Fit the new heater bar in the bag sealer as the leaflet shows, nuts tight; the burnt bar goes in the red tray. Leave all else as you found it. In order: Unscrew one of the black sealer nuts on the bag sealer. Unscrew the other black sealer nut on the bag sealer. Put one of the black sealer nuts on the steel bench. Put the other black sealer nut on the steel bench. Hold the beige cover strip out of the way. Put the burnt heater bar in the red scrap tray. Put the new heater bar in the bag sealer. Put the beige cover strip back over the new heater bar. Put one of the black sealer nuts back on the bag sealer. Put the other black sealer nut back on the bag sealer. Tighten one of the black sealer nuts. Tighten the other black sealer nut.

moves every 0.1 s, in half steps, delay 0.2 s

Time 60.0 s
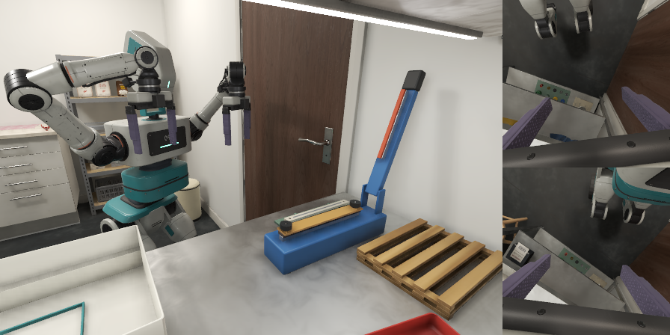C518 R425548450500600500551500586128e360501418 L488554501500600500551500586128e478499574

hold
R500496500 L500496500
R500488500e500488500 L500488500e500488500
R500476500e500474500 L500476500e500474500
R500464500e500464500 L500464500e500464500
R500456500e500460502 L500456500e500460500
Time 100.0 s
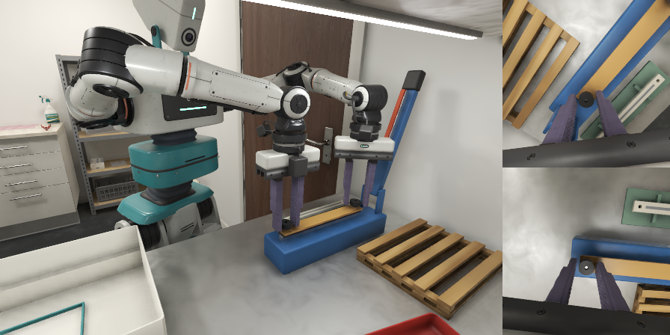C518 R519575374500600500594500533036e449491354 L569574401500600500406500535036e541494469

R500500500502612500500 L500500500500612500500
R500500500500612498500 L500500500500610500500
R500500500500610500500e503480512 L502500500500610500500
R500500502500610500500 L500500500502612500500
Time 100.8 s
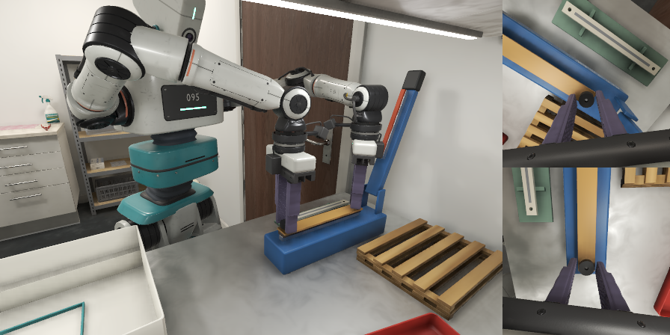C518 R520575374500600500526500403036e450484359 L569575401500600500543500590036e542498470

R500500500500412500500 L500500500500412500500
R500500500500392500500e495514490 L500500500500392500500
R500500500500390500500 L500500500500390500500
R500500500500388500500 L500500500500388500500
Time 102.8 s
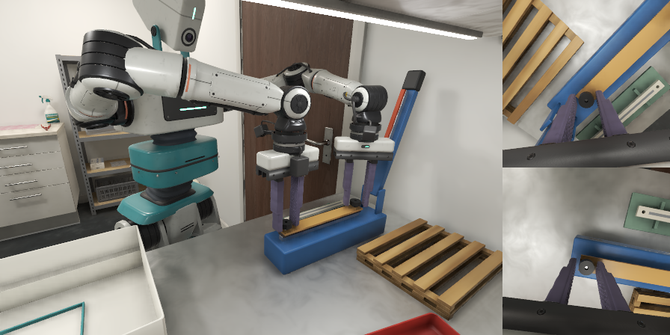C518 R519575374500600500590500543036e449492354 L569575401500600500403500526036e541495469

R502500500500610498500 L500500500500612500500e502504498
R500500500500612500500 L500500500500612500500
R500500500502612500500 L500500500500612500500
R500500502500610500500e499480510 L500500500500610500500
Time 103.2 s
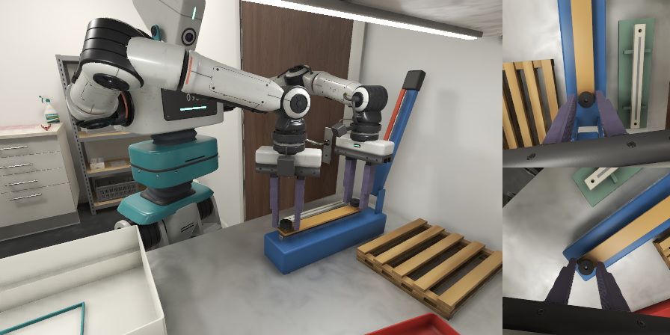C518 R520575374500600500592500462036e449488356 L569575401500600500454500589036e542496470

R500500500500610500500 L502500500500610500500
R500500500500604500476 L500500500500604500476
R500500500500568500500 L500500500500566500500
R500500500500518498500 L500500500500518498500
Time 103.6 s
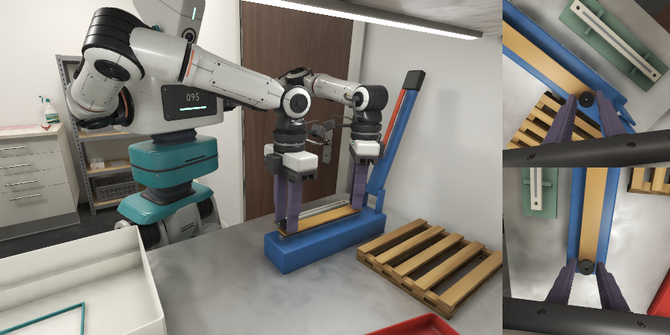C518 R519575374500600500525500403036e450484358 L569575401499600500543501590036e543499471

R500500500500458498500e498502496 L500500500500460498500
R500500500500412500500 L500500500500414500500
R500500500500392500500 L500500500500392500500
R500500500500388500500 L500500500500388500500e495488494
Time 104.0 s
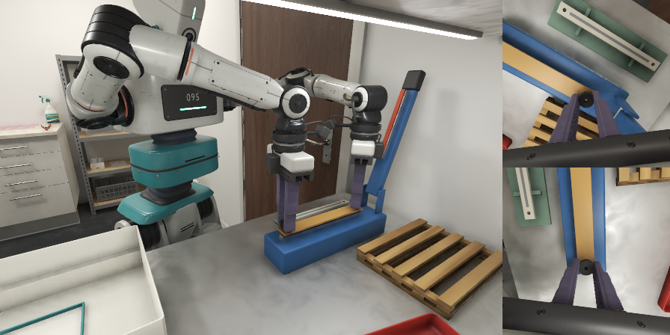C518 R520575374500600500537500407025e450484358 L569575401500600500532500595026e543499471

R500500500500388500500 L500500500500388502500
R500500500500390500500e499512494 L500500500500390500500
R500500500498390500500 L500498500500390500500
R500500500498388500500 L500498500500388500500
